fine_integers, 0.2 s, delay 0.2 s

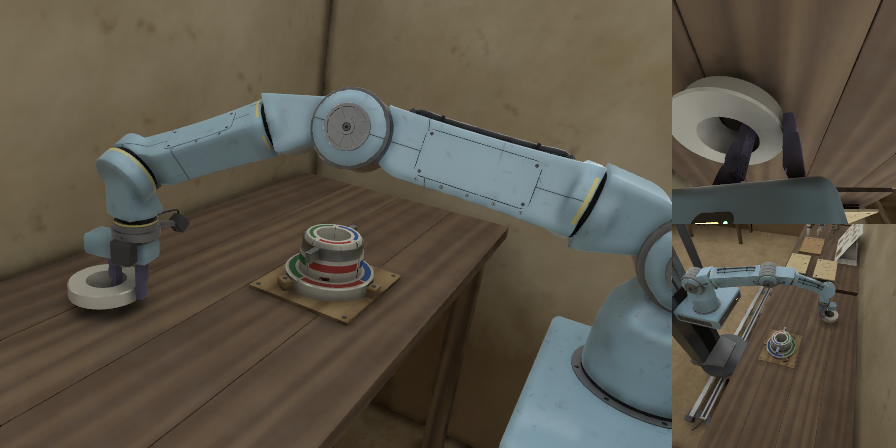R 750 167 801, -1 1 -100, -96 -27 1, 31. Base. Camera 144 689 1238, 43 -82 -37, -86 -50 10
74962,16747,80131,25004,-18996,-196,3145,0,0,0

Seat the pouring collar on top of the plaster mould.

70553,11104,86083,25030,-19015,-170,11,3,-1,1
